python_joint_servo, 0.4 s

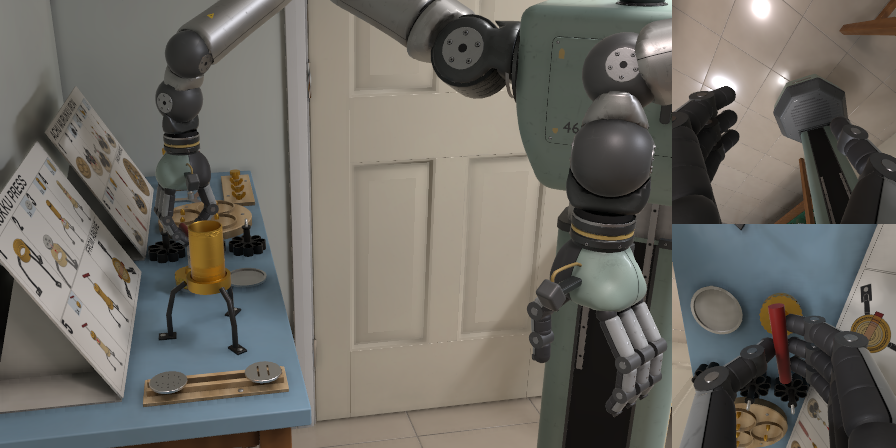R joints 23 118 -55 102 -56 19 125, 274 -672 110, 2 -1 -100, 81 -59 2, 7, tips 0 -15 145, 23 9 147, 0 10 146, -23 10 147. L joints 117 17 -113 101 -70 22 -120, 511 54 175, 0 0 -100, -38 -92 0, 88, tips 0 54 145, 23 -52 147, 0 -52 147, -23 -52 147. Torso joints 718. Base. Camera 1260 175 620, -81 -45 -36, -48 88 -1
right.servo_j([0.409, 2.062, -0.952, 1.772, -0.978, 0.331, 2.189])
right.gripper.move(0.007)
right.move_thumb(0.000, -0.015, 0.145)
right.move_index(0.023, 0.009, 0.147)
right.move_middle(0.000, 0.010, 0.146)
right.move_ring(-0.023, 0.010, 0.147)
left.servo_j([2.040, 0.293, -1.977, 1.761, -1.220, 0.387, -2.086])
left.gripper.move(0.088)
left.move_thumb(0.000, 0.054, 0.145)
left.move_index(0.023, -0.052, 0.147)
left.move_middle(0.000, -0.052, 0.147)
left.move_ring(-0.023, -0.052, 0.147)
torso.move(0.718)
base.move(0.000, 0.000, 0.000)

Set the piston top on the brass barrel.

right.servo_j([0.406, 2.092, -0.919, 1.778, -1.005, 0.363, 2.153])
right.gripper.move(0.000)
right.move_thumb(0.000, -0.003, 0.140)
right.move_index(0.023, 0.002, 0.144)
right.move_middle(0.000, 0.003, 0.144)
right.move_ring(-0.023, 0.003, 0.144)
left.servo_j([2.040, 0.295, -1.977, 1.763, -1.220, 0.386, -2.086])
left.gripper.move(0.089)
left.move_middle(0.000, -0.052, 0.146)
